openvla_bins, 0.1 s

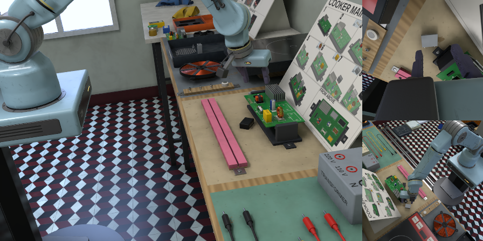R 194 -123 1100, 32 73 60, 83 9 -55, 52. Camera 469, -10 -89 -45

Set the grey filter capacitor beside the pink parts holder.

129 132 133 129 130 133 184
